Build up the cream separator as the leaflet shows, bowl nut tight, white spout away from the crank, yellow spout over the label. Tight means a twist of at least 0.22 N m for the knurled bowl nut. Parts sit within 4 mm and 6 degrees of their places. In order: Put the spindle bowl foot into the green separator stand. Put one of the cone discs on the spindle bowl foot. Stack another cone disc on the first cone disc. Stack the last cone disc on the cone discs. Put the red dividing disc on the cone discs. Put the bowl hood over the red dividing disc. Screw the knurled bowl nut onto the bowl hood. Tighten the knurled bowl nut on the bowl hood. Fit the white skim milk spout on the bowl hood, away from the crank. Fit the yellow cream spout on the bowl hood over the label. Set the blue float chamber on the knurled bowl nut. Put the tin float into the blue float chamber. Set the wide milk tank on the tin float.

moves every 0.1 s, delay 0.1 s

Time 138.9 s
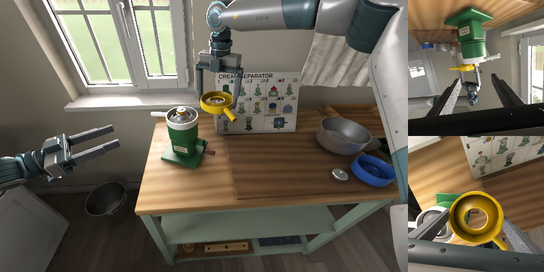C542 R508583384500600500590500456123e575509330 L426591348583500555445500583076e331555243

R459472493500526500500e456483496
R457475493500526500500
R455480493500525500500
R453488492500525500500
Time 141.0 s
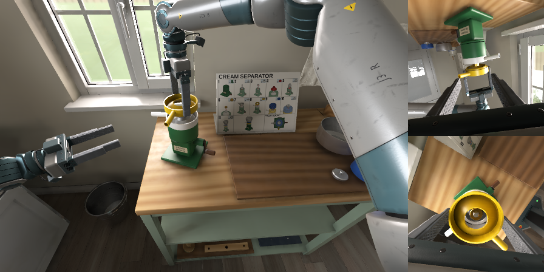C542 R476585381500600499539499408123e544506329 L426591348583500555445500583076e331555243

R502521498
R501516498
R502510499
R501505499
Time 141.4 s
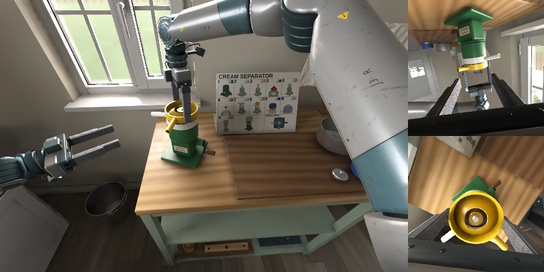C542 R476592380500600499539499408123e544509331 L426591348583500555445500583076e331555243

hold
R501501498500500500500
hold
hold
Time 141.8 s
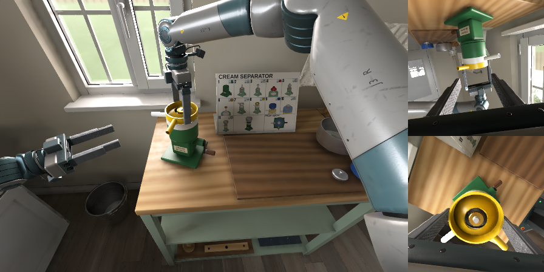C542 R476593381499600500539501408123e544509331 L426591348583500555445500583076e331555243

R502500498499500500510
hold
hold
R501499499
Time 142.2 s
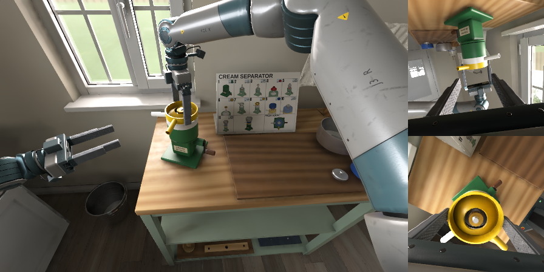C542 R476593380499600500539500408128e545509331 L426591348583500555445500583076e331555243

R501497499
R501490499
R502481499
R507472498
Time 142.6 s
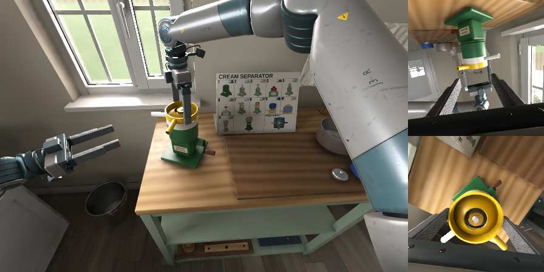C542 R476592380499600499538500408128e544509331 L426591348583500555445500583076e331555243

R516469496500499500500
R535472493500497500500
R553479490500496500500
R567487488500495500500e559482490
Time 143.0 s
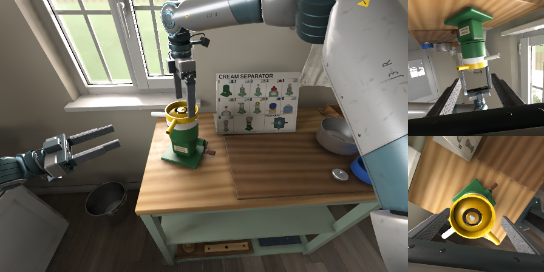C542 R481584379500600500540500408128e548505329 L426591348583500555445500583076e331555243

R574492486500495500500
R576496485500494500500
R576498485500494500500
R577500485499494500500
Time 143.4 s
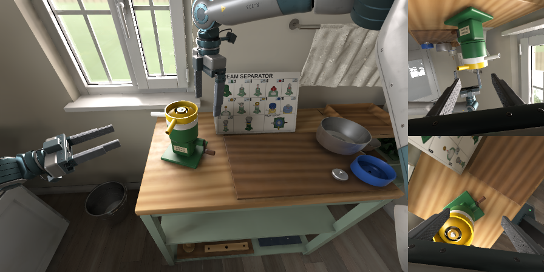C542 R503581376499600500545501411128e568499325 L426591348583500555445500583076e331555243

R577501485499494499500
R577503485499494499500
R577506485500494499500
R576510485500495500500e567521480
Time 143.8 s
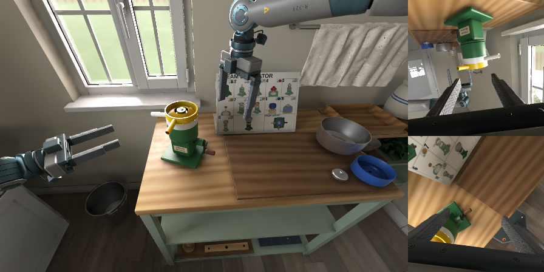C542 R526582371500600500551500414128e589499319 L426591348583500555445500583076e331555243

R576513485500495500500e567527479
R576516485500495500500e563528477
R575519486499494500500e561534476
R575520486499494499500e559538474
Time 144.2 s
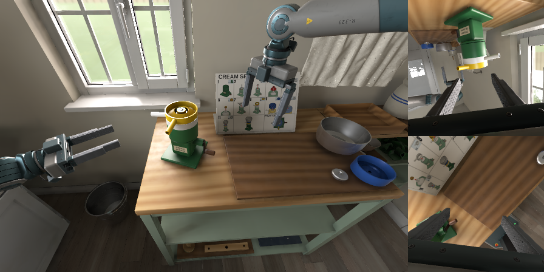C542 R548586367499600500556501417128e610505312 L425591348583500555445500583076e331555243

R574520485499494499500
R574520486500495499500
R574520485500495500500
R574520485500494500500
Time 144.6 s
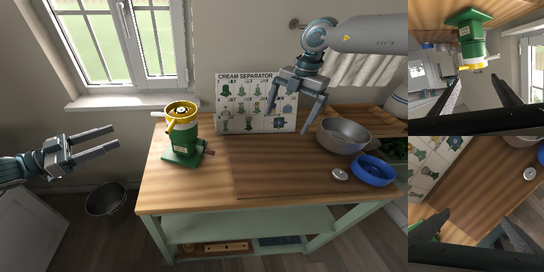C542 R571592363499600500561500421128e628516303 L425591348583500555445500583076e330555243

R574520486500494500500e543540464
R574521486500494499500e539539463
R574521486500495499500e534537464
R574521486500495499500e530531462
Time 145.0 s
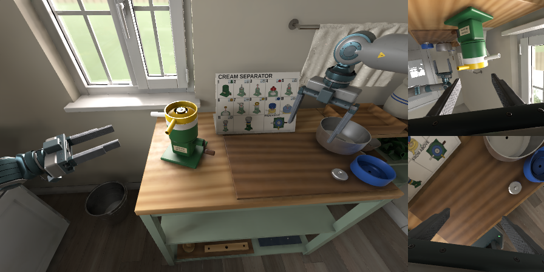C542 R593599359499600500566501425128e642528291 L425591348583500555445500583076e330555243

R574520485500495499500
R573520485500494499500
R573520485500494499500
R573520486500494499500
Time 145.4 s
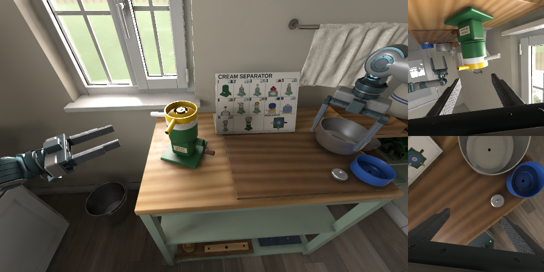C542 R615605355499600500570500429128e651538279 L425591348583500555445500583076e330555243

R573520486500494500500
R574521486500495499500
R573522485500495499500
R570524486500495499500
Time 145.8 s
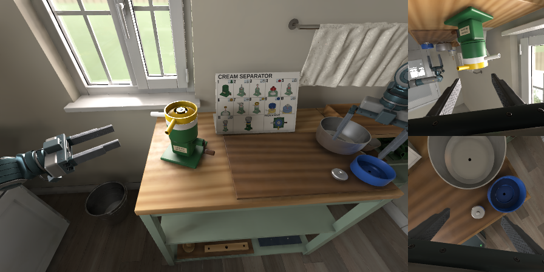C542 R638612351499600500574500433128e656546269 L425591348583500555445500583076e330555244

R565526487500495499500
R554528489501495499500
R543529491501496499500
R528527494501497499500
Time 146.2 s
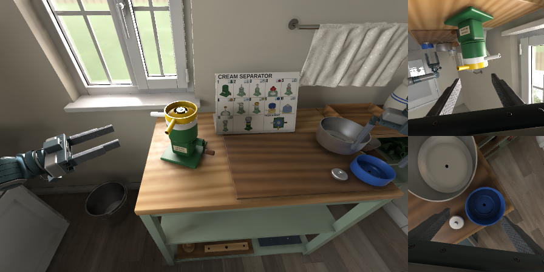C542 R657620347499600499578500437128e658552263 L425591348583500555445500583076e330555244

R517522496500498499500
R507514498
hold
hold
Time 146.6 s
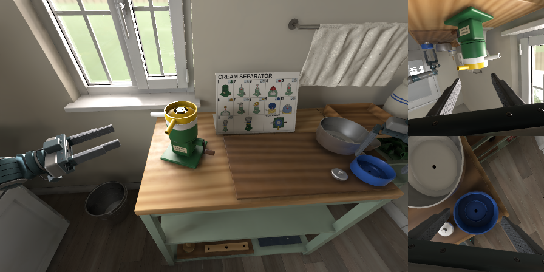C542 R663627346499600499579500439128e658554261 L425591348583500555445500583076e330555244

hold
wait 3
R498499499
hold
hold
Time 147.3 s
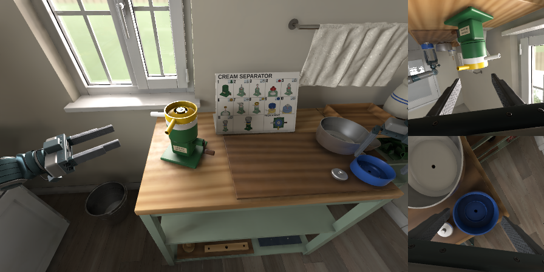C542 R663627346500600500579500439128e658554261 L425591348583500555445500583076e330555244

R499498499
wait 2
R499501498
R499504497
R499510497
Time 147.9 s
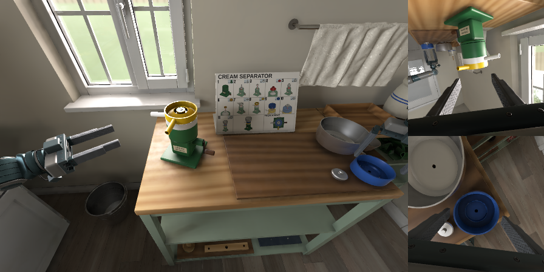C542 R662627346500600500579500439128e659554261 L425591348583500555445500583076e330555244

R500515498
R500520498
R500522499
R499520499
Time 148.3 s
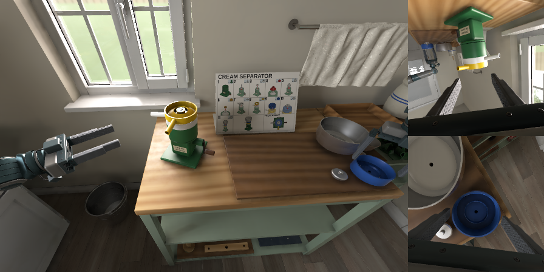C542 R662631346500600499579500439128e659554261 L425591348583500555445500583076e330555244

R499516499
R499510499
hold
hold
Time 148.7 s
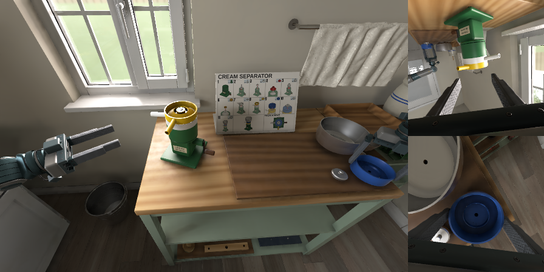C542 R662637346500600499579500439128e658555262 L425591348583500555445500583076e330555244

R500499499501500500460
R500499499500500500460
R500499499500500500490
R500499499500500500490
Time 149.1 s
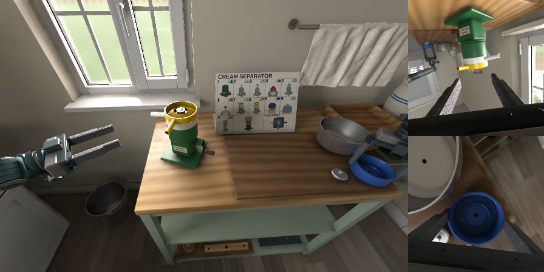C542 R662638345500600500579500439123e658555262 L425591348583500555445500583076e330555244

R499499499500500500490
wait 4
R500489499
R499477499
R497458500
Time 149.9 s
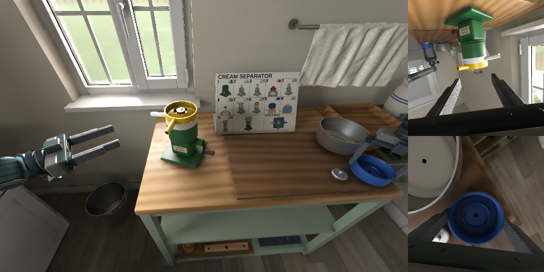C542 R662637345500600499579500439123e658555262 L425591348583500555445500583076e330555244

R494443500
R489432501
R484427502500500500500
R477426503
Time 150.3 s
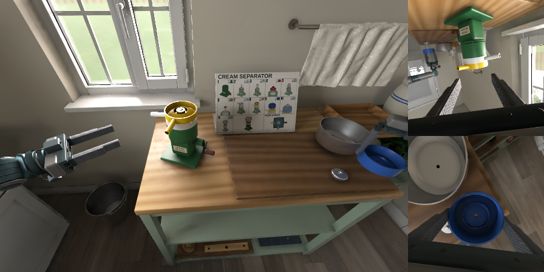C542 R660621346500600500579500439123e659554261 L425591348583500555445500583076e330555244

R471428504
R462432505
R454437507
R446444508e490474524
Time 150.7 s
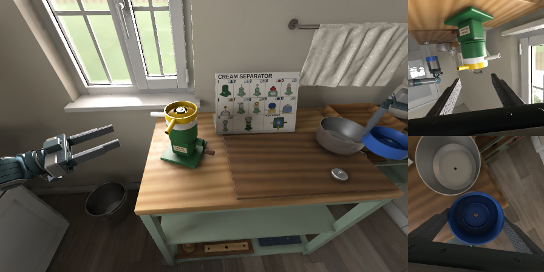C542 R652600348500600500579500439123e658550263 L425591348583500555445500583076e330555244

R440451509e488473527
R434459510e486471528
R430467511
R427474511
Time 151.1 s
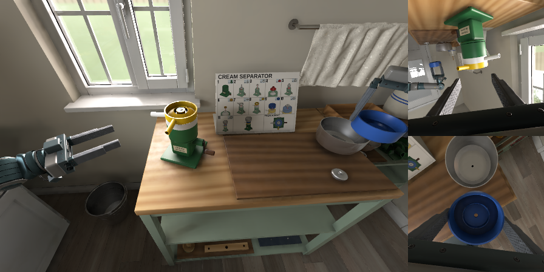C542 R634585351500600500579500439123e655542271 L425591348583500555445500583076e330555244

R425481511
R424487511
R423492512e475476537
R423495512e472475538
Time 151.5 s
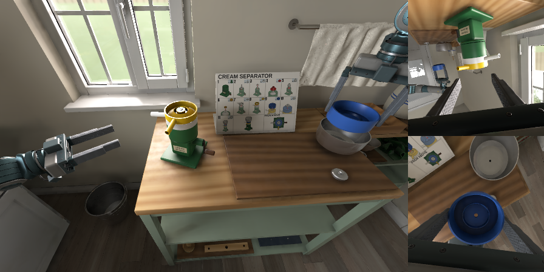C542 R611579355500600500579499439123e649535281 L425591348583500555445500583076e330555243

R423496512e469475539
R423497512e466478541
R423497512e462478542
R423497512e459479542
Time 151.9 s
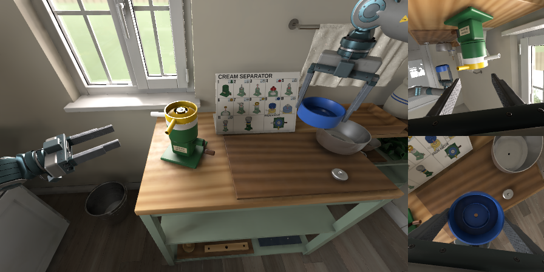C542 R588578359500600500579499439123e641527292 L425591348583500555445500583076e330555243

R423497512e455479542
R423497512e452480541
R423497512
R423497512
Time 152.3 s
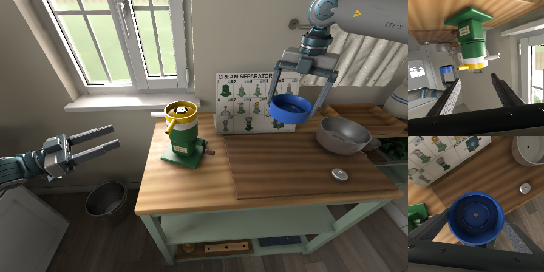C542 R564578364500600499579499439123e628520305 L425591348583500555445500583076e330555243

R423497512
R423497512
R424497512
R423497512e434489532
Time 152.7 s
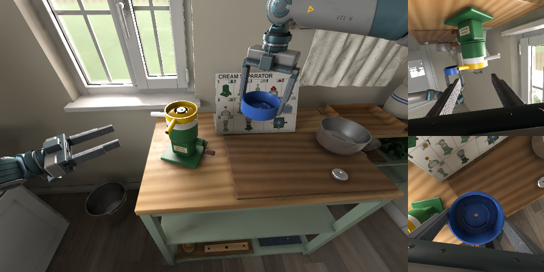C542 R541577368500600499579499439123e612516317 L425591348583500555445500583076e331555243

R423497512
R424497512
R424497512
R424497512
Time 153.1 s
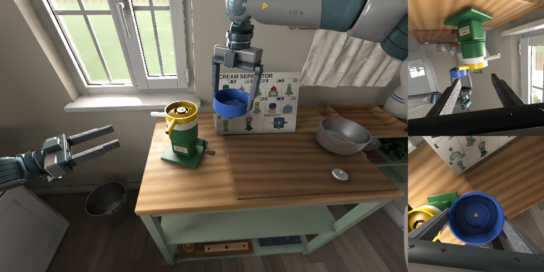C542 R518577372500600499579499439123e592513326 L426591348583500555445500583076e331555243

R425498512
R426498512
R429499511
R437500510
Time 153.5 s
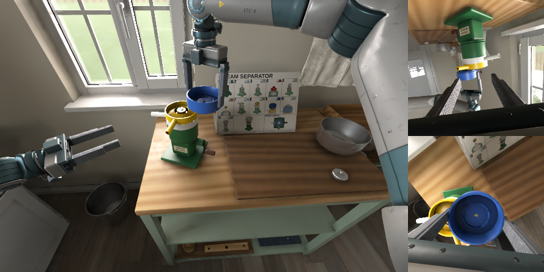C542 R495576377500600499579499439123e570512332 L426591348583500555445500583076e331555243

R447503508
R462505506
R474506504
R486505502
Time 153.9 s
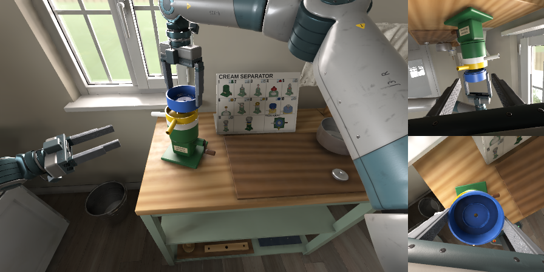C542 R478577380500600499579499439123e552514334 L426591348583500555445500583076e331555243

hold
hold
hold
hold
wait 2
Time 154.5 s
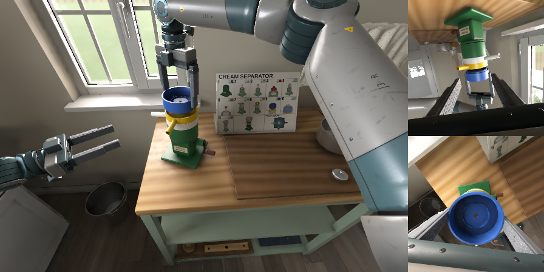C542 R475579380500600500579500439123e548516334 L426591348583500555445500583076e331555243

R503499498
hold
hold
R503498499
R502498499
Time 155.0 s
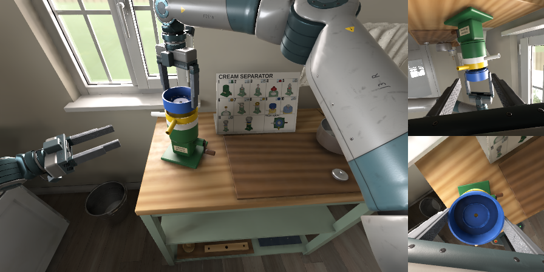C542 R476579380500600500579500439123e548516334 L426591348583500555445500583076e331555243

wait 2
R501501498
R500503498
R500508498
R501512499
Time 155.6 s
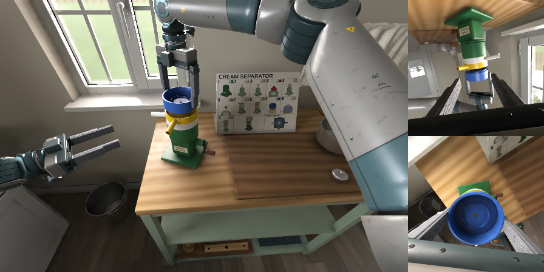C542 R476579380500600500579500439123e548516334 L426591348583500555445500583076e331555243

R501514499
R502513499
hold
hold
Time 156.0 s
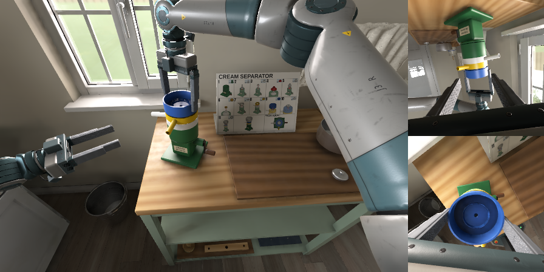C542 R476583380500600500579500439123e549518335 L426591348583500555445500583076e331555243

hold
hold
R501500499500500500510
hold
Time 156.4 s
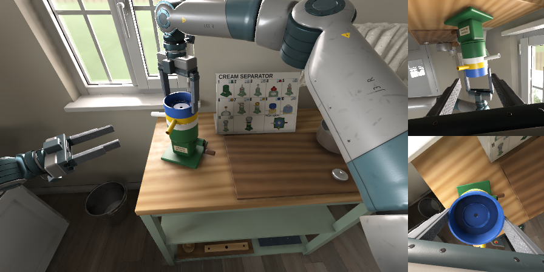C542 R476584380500600500579500439124e549518335 L426591348583500555445500583076e331555243

R501500499
hold
R501495499
R501486499
R504476498
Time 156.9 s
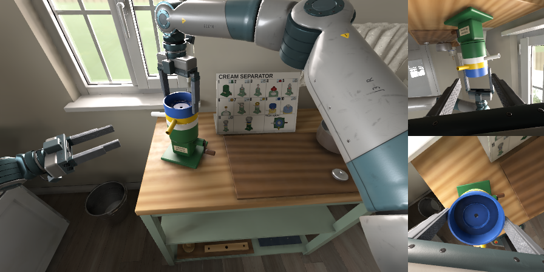C542 R476584380500600499579500439128e549518335 L426591348583500555445500583076e331555243

R508468497
R521468494
R539473491e534482493
R557481487
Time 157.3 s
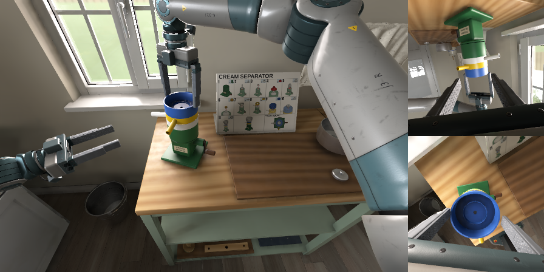C542 R477577380500600500579500439128e550515334 L426591348583500555445500583076e331555243

R569488484
R575493483500500500477
R576497482
R576501482499500500460
